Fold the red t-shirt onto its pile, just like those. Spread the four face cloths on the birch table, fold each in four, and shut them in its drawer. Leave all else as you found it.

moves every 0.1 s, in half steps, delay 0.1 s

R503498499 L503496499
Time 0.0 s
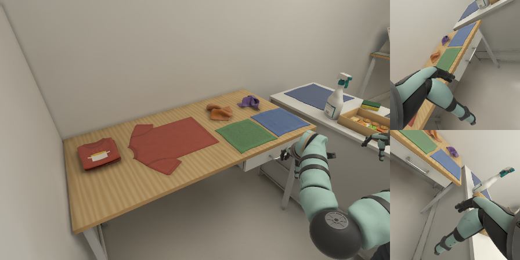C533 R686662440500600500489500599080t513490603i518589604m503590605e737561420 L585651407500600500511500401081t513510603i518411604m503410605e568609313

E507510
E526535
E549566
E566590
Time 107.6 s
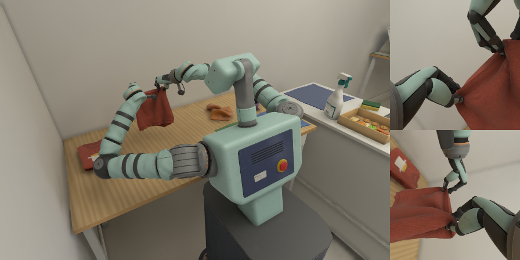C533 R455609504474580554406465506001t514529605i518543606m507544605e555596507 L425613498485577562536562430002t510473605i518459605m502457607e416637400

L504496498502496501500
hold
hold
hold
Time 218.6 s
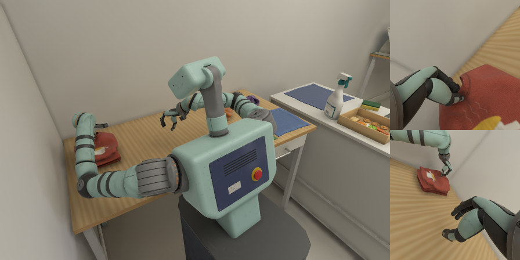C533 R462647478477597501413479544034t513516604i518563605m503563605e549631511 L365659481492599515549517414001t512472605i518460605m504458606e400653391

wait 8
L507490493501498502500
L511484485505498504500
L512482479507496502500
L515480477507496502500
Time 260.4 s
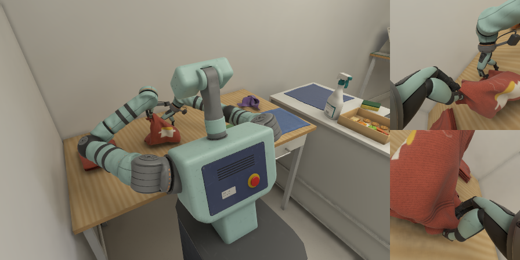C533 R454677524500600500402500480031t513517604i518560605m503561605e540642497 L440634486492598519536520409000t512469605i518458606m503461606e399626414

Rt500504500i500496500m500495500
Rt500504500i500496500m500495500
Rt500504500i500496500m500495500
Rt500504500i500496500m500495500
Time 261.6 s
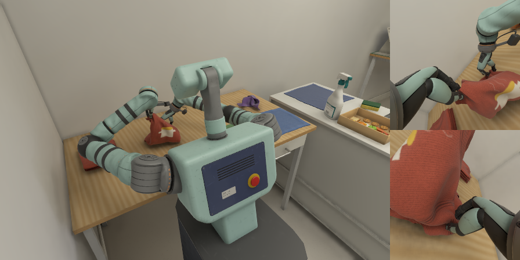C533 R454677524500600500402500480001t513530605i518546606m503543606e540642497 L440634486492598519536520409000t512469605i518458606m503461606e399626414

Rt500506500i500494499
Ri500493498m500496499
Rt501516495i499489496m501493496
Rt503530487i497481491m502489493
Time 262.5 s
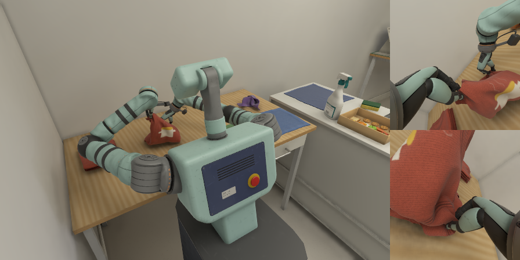C533 R454677524500600500402500480000t514532606i518542606m503537605e540642497 L440634486492598519536520409000t512469605i518458606m503461606e399626414

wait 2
R506482497499504502500
R513466498498508503500
R517456498499512506500
R523452497499514506500
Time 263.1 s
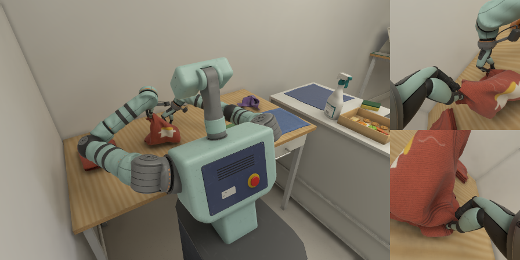C533 R455672524498600500401498484000t514532606i518542606m503537605e542642498 L440634486492598519536520409000t512469605i518458606m503461606e399626414

R527450497499516506500
R529450498499518506500
R532452495498520508500
R535454494500522509500
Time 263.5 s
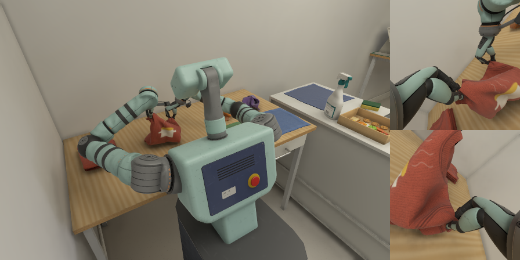C533 R461662524493600500400493497000t514532606i518542606m503537605e551639501 L440634486492598519536520409000t512469605i518458606m503461606e399626414

R536458493501520507500
R534462492499518506500
R532470493500518504500
R526478494500514504500
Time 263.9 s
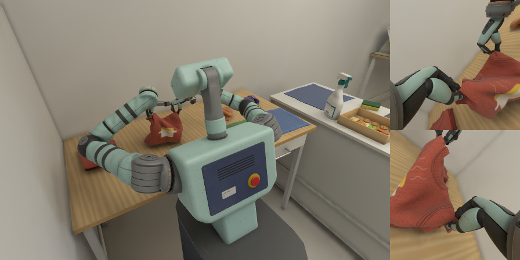C533 R468654522487599501402487513000t514532605i518543606m503537605e562637502 L440634486492598519536520409000t512469605i518458606m503461606e399626414

R516486495499508502500
hold
hold
hold
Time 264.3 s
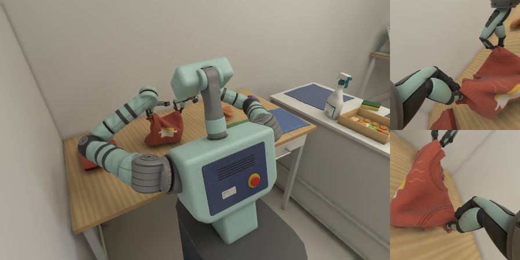C533 R471652522486599502403486518000t514532605i518543606m503537605e567636502 L440634486492598519536520409000t512469605i518458606m503461606e399626414

hold
L502496497
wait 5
R507482504502504505500 L496486503506500501500
R513466510502508508500 L492474507510500503500
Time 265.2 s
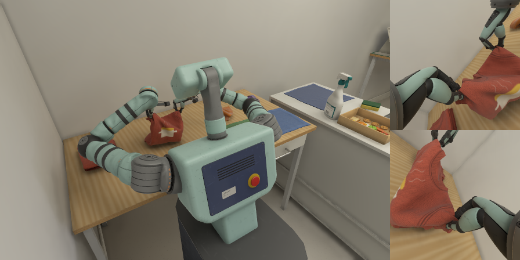C533 R471652522486599502403486518000t514532605i518543606m503537605e567636502 L440634486492598519536520409000t512469605i518458606m503461606e399626414

R516458512503510511500 L488468509511500504500
R518454512504512514500 L484464512513500505500
R519452515504514514500 L482460515515500506500
R517448519506514515500 L481458517518500505500
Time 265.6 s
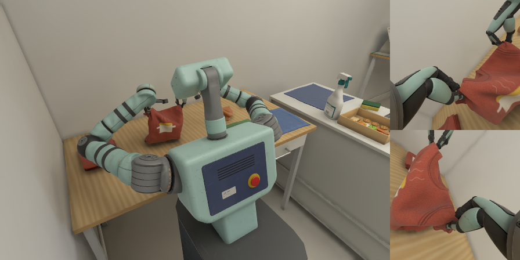C533 R474644525478597506406478525000t513532605i518543606m503537605e572634502 L438628489489596527535529411000t512469605i518458606m503461606e399625413

R516446520506514517500 L480456519519500506500
R514444519506516517500t504537479 L479454521518500508500
R510442519506516517500 L480452523520500509500
R507442520508516518500 L479450525521500507500
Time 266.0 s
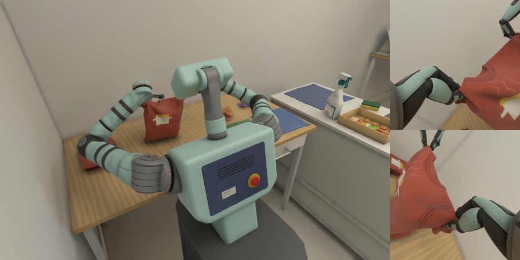C533 R477632530468594513413465534000t513532605i518543606m503537605e576631502 L433619495485591539533542416000t512469605i518458606m503461606e399625414

R503444520510516519500 L476450526521500507500
R500444521512516520500 L475450527520498509500
R496444523512516520500 L476448530522496510500
R494444524512516520500 L476448530523496508500
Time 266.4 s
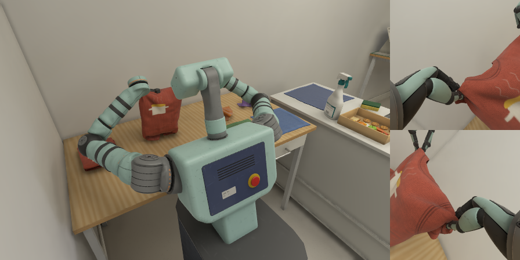C533 R477620536457587524424451542000t513532605i518543606m503537605e577629502 L427608501479583552531556423000t512469605i518458606m503461606e399624415

R493448526514514519500 L475450532523496508500
R489448528514514519500 L475450532522496510500
R489450528514516519500 L477452533520496509500
R489452528515516518500 L478454531518498508500
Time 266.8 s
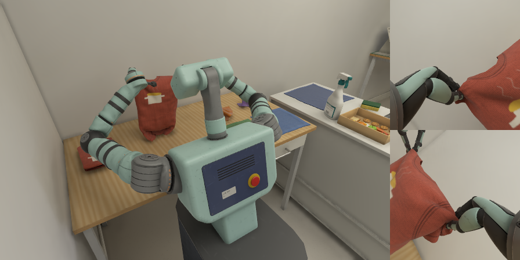C533 R475608543448577537437436544000t513532605i518543606m503537605e573629503 L421597510472571564528570434000t512469605i518458606m503461606e401622417

R487452527515514518500 L478456531518498508500
R485452526514512517500 L481456530518496508500
R485456526513512514500 L482460529518496508500
R485458526513512514500 L482464529517498507500
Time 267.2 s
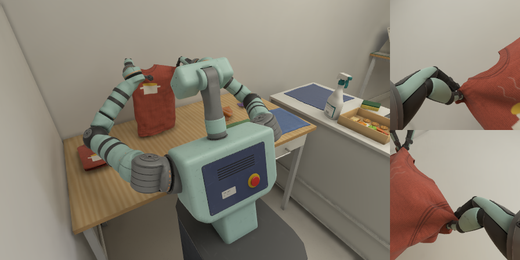C533 R472598550443565550451424543000t513532605i518543606m503537605e567630503 L416587518467561572525580445000t512469605i518457606m503461606e403620420

R486460524513512514500 L483466527515498506500
R486464524512512511500 L485468523513498505500
R487468520511510509500 L487472520510498506500
R488472516509508508500 L488478516509498505500
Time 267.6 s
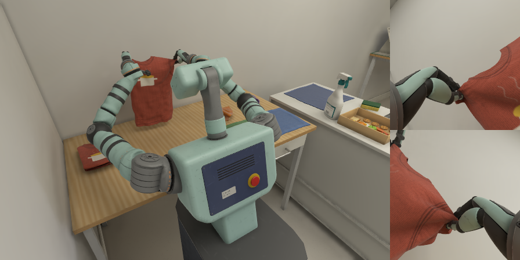C533 R468589557442555561462416540000t513532605i518543606m503536605e559629503 L412580525463551578522586454000t512469605i518457606m503461606e406617423

R495482509506504506500 L496486507
L500492500
R502496497 L502494497502500501500
hold
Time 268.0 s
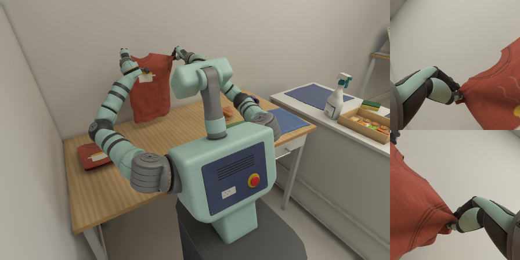C533 R467586560442550565467413537000t513532605i518543606m504536605e555629503 L410577528461547579521588458000t512469605i518457606m503461606e408616424

hold
hold
hold
hold
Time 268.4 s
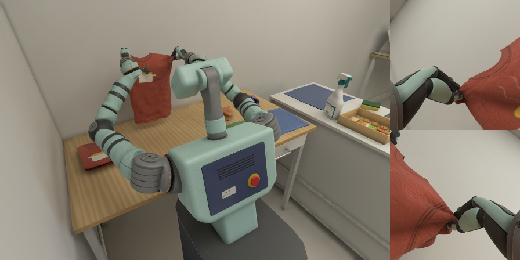C533 R467586560442550565467413537000t513532605i518543606m504536605e555629503 L410577528461547579521588458000t512469605i518457606m503461606e407616424

hold
hold
hold
hold
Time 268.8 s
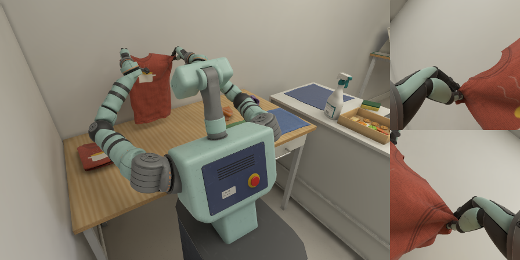C533 R467586560442550565467413537000t513532605i518543606m504536605e555629503 L410577528461547579521588458000t512469605i518457606m503461606e407616424

hold
hold
hold
hold
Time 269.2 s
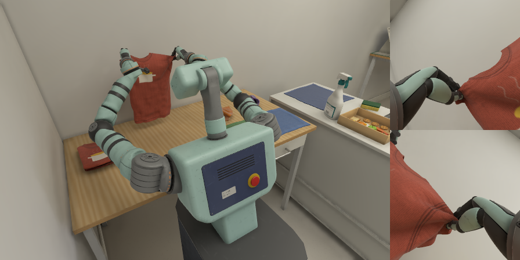C533 R467586560442550565467413537000t513532605i518543606m504536605e555629503 L410577528461547579521588458000t512469605i518457606m503461606e407616424

hold
hold
hold
hold
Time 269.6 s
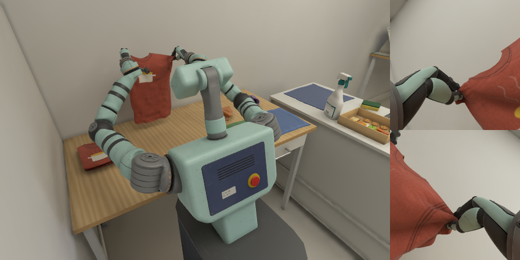C533 R467586560442550565467413537000t513532605i518543606m503536605e555629503 L410577528461547579521588458000t512468605i518457606m503461606e407616424

hold
hold
hold
hold
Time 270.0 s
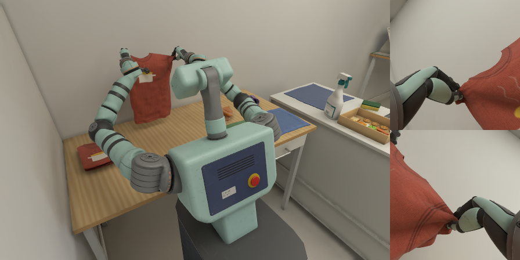C533 R467586560442550565467413537000t513532605i518543606m503536605e555629503 L410577528461547579521588458000t512468605i518457606m503461606e407616424

hold
hold
Li496526485
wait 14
R495506509 L495508509
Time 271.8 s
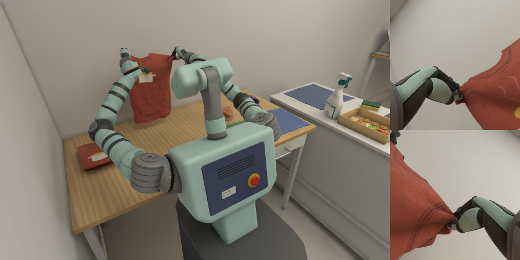C533 R467586560442550565467413537000t513532605i518543606m503536605e555629503 L410577528461547579521588458000t513468605i518457606m503461606e407616424

R490516522500502500500 L488520521
R488522525 L485526526
R488526521 L487528523
R494528515 L492532514
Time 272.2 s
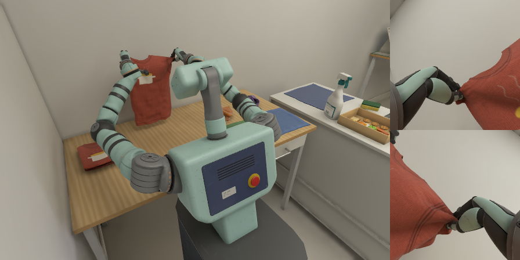C533 R465589564443550565467413538000t513532605i518543606m503536605e553630503 L408581532461547579521588458000t513468605i518457606m503461606e409618426

R496530507 L497534505e500518500
R502536497 L503538495501500498500e494522494
R509540484498500499500 L507540483499500497500
R514540476e521534496 L512544475497500498500
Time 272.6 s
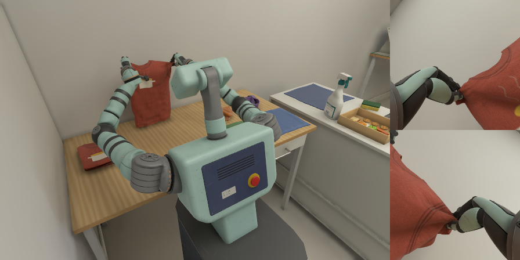C533 R464597566443550565467413537000t513532605i518543606m503536605e553635502 L407590534461547579521588458000t513468605i518457606m503461606e408622425

R517540470498500499500 L519544467
R518540464497500498500 L522542462497500498500
R518540464497498498500 L520540461
R521540463497498496500 L521540459497500498500
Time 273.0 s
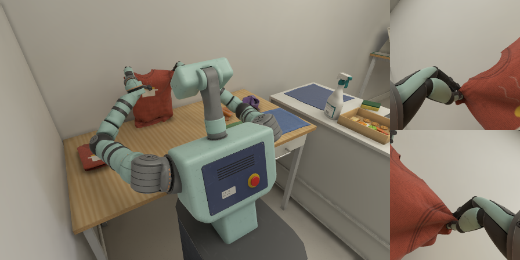C533 R467607560444552564466415539000t513532605i518543606m503536605e559643501 L411600528462549578522587456000t513468605i518457606m503461606e405631421

R523538463496498495500 L523540458495500497500
R522538460496498495500 L524538456495500497500e491530479
R522538457496496495500 L525538455494500499500e491528479
R521538459496496495500 L524540456492500498500e496530479
